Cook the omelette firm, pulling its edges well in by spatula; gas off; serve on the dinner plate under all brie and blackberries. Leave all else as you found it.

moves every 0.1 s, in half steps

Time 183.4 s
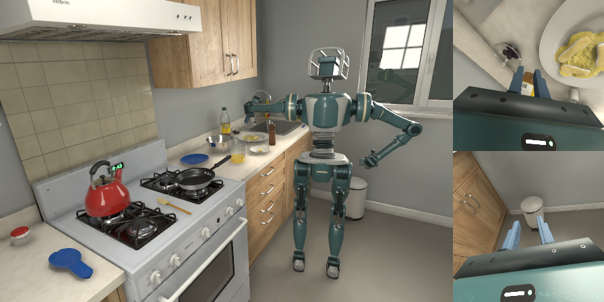C520 R743696690532542585593502463034e777619638 L533638814453587514519526405022e539591734

L445556524512496518500
L463544514507498510500
L477530508
L489516503
L496508501
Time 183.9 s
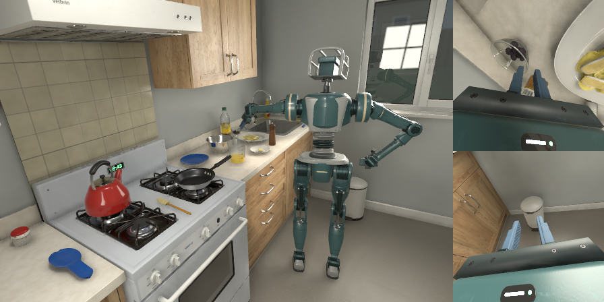C520 R743696690532542585593502463034e777619638 L524648818446582518518532407022e541594735

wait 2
L500500500
hold
L498502499
L493508502
L489514503
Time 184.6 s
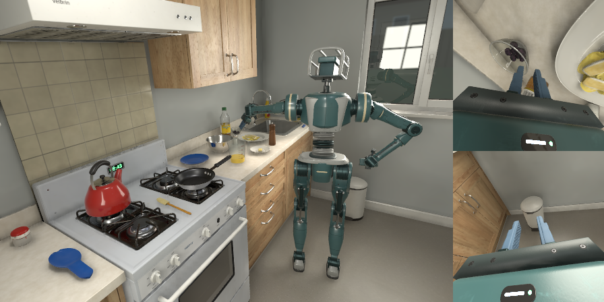C520 R743696690532542585593502463034e777619638 L522649819446582518518533407022e541594736

L486522504
L484526504
L484526504
L484524504
L486520504
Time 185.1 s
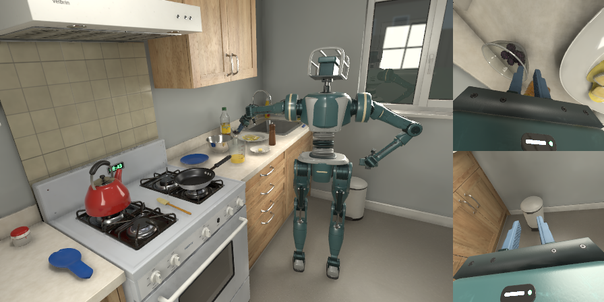C520 R743696690532542585593502463034e777619638 L518656820446582518518533407022e542596737

L491516504
L496508501
hold
hold
L500500500500500500494
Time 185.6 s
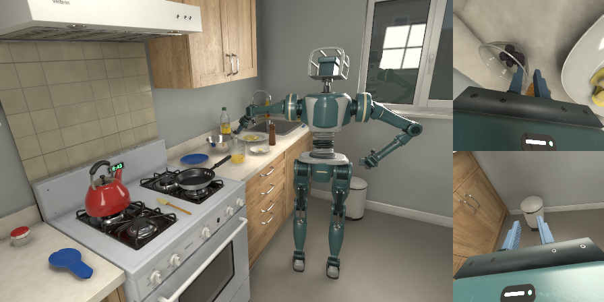C520 R743696690532542585593502463034e777619638 L517657820446582518518533407022e543597737

hold
L500500500500500500494
L500500500500500500494
hold
L500500500500500500497
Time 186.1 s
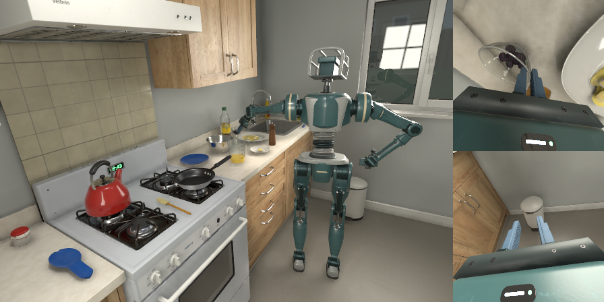C520 R743696690532542585593502463034e777619638 L517657820446582518518533407007e543597737

hold
hold
L500500500
L500500500500500500497
hold
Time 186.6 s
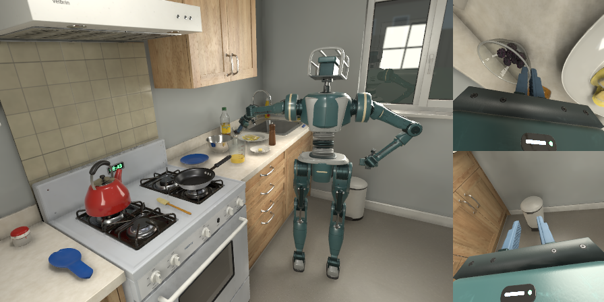C520 R743696690532542585593502463034e777619638 L517657820446582518518533407006e543597737

L500500500500500500504
hold
hold
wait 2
L500488500
L500472500
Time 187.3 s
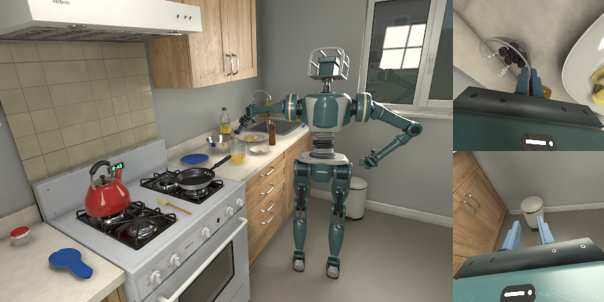C520 R743696690532542585593502463034e777619638 L517656820446582518518532407006e542597737

L500456500
L505448497500498500500
L527446485497488495500
L552450471495478488500
L571462462495474482500
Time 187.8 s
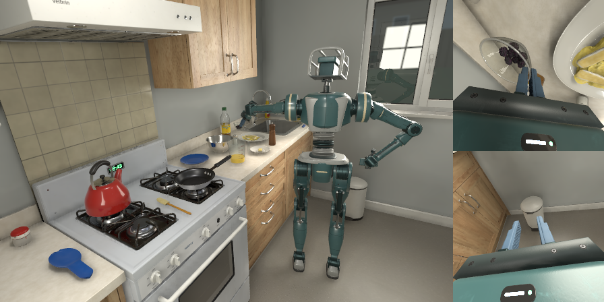C520 R743696690532542585593502463034e777619638 L525643816449586510530529409006e541593737

L579474456495474480500
L578482451496474478500
L577486449496474478500
L573488446498472479500
L569490447498472479500
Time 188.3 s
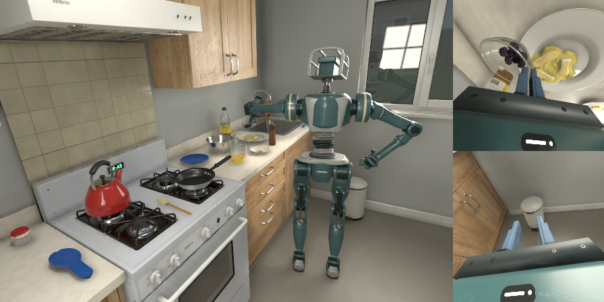C520 R743696690532542585593502463034e777619638 L545638802466594497556517419006e539591734

L563492445498474477500
L557494443500474477500
L554494440502472478500
L550494441502472478500
L542498445504474478500
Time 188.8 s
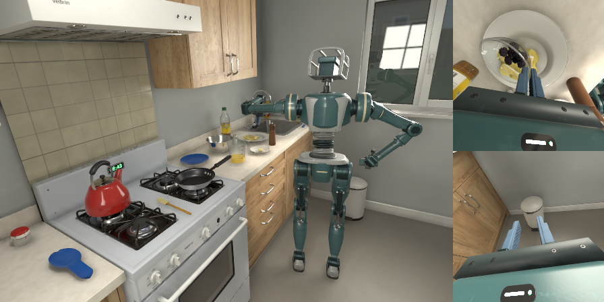C520 R743696690532542585593502463034e777619638 L560637787488599492576505435006e533589726

L533502449505476476500
L518506466506484471500
L502512484509494467500
L495516496509498467500
L492516500509500469500
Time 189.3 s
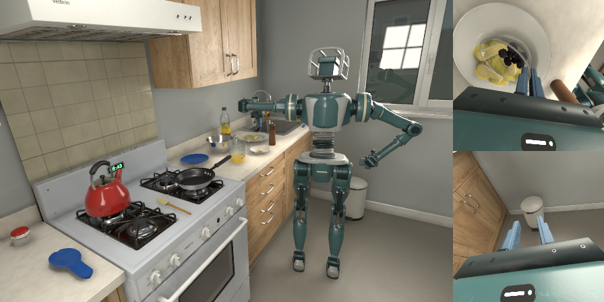C520 R743696690532542585593502463034e777619638 L562640781516599498580486442006e527582713

L490514499511500470500
L488512497511500470500e489488464
L488508497509498474500
L492506500505498481500
L496504501503500490500
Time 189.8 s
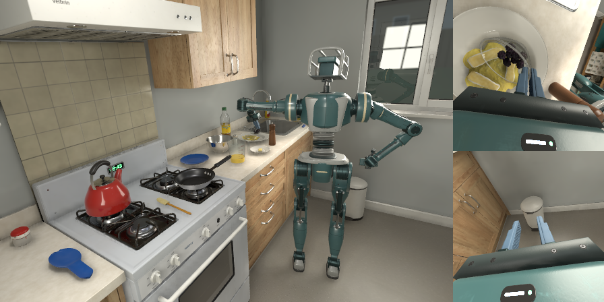C520 R743696690532542585593502463034e777619638 L560643780539592505576471441006e525579705

L500500500
hold
hold
L494498498512500493500
L489496495521502485500
L486498492519502478500
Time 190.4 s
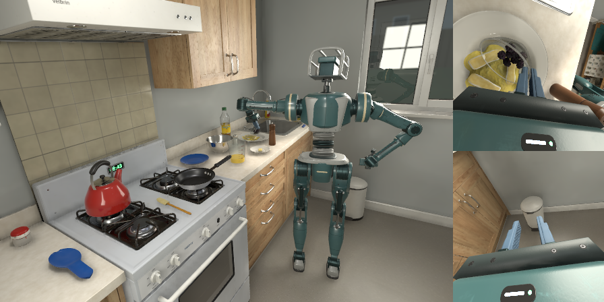C520 R743696690532542585593502463034e777619638 L559643780544589512573472438006e525577701

L487500494511500474500
L488500499507500475500
L486498498506500479500
L488496497505500481500
L491496495505500483500
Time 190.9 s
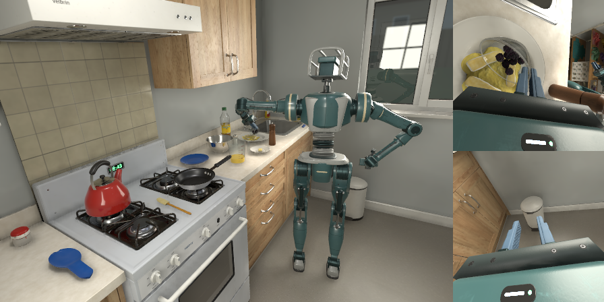C520 R743696690532542585593502463034e777619638 L556642779563576519566461436006e524577698

L491494495507500483500
L490494497506500485500
L492494498504500487500
L498496499504500487500
L498496499504500487500
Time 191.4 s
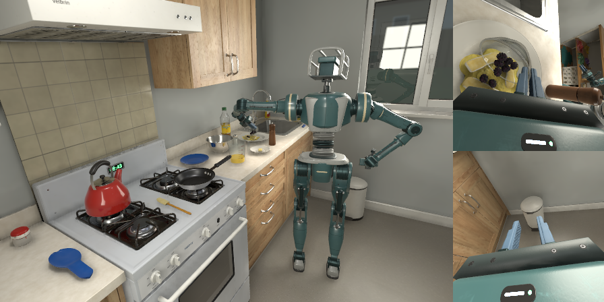C520 R743696690532542585593502463034e777619638 L554641778573565522560455434006e524578697

L498496499503500488500
L498496499503500490500
L498498499503500488500
L498496499503500488500
L498496499505500489500
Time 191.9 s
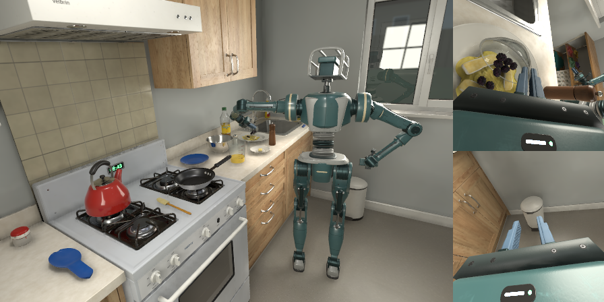C520 R743696690532542585593502463034e777619638 L553640778579556524555451432006e524580698

L496496499505500489500
L497496497503500488500
L499494498503500490500
L500494500503500490500
L500496500503500488500
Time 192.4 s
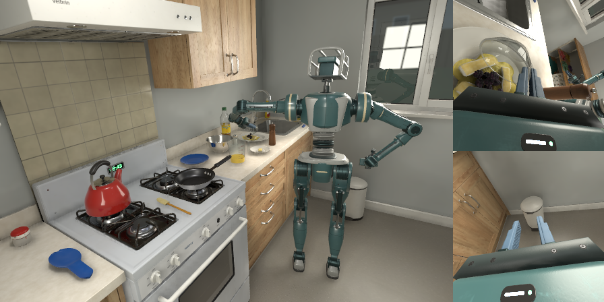C520 R743696690532542585593502463034e777619638 L553639778585547526550448431006e524581699

L498496499503500488500
L496496499503500488500
L498496499503500488500
L498496499503500488500
L496496499503500490500
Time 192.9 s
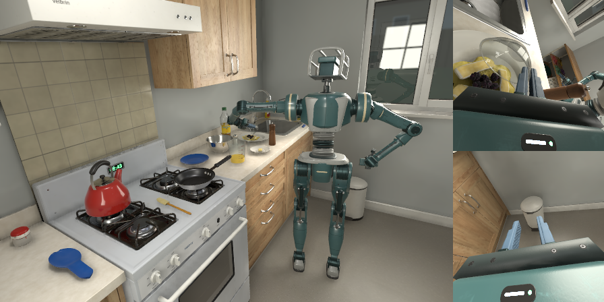C520 R743696690532542585593502463034e777619638 L552638778589536527544445429006e524582701

L494498498505502491500
L494498498505500489500
L496498499502500492500
hold
hold
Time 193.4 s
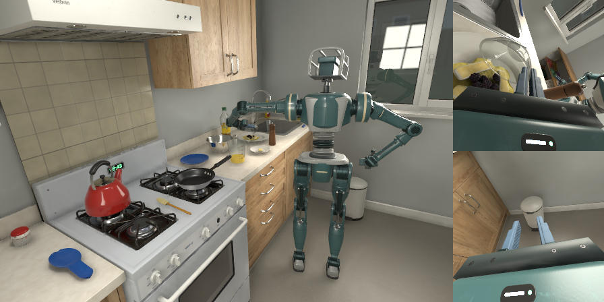C520 R743696690532542585593502463034e777619638 L551638777591530527540443428006e525583703

hold
hold
hold
hold
hold
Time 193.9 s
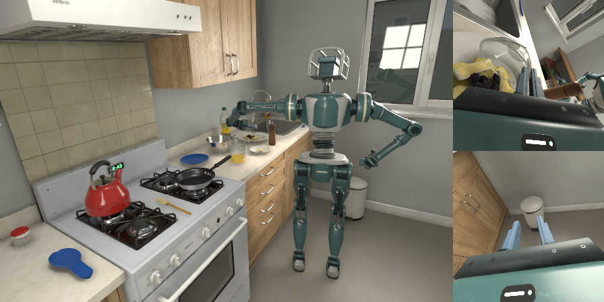C520 R743696690532542585593502463034e777619638 L551638777591530527540443428006e525583703

hold
hold
hold
hold
hold
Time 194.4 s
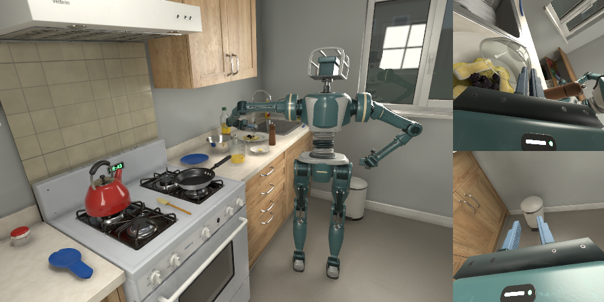C520 R743696690532542585593502463034e777619638 L551638777591530527540443428006e525583703

hold
hold
L502486501498500506500
L506472502496500513500
L508460500494500523500
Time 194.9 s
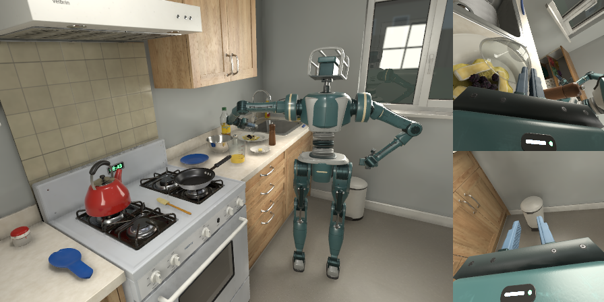C520 R743696690532542585593502463034e777619638 L551635778590535527543444429006e524582700

L508456502494500529500
L505466504497502532500e497488472
L501480504499504533500
L493488509501504534500
L490492512500506535500
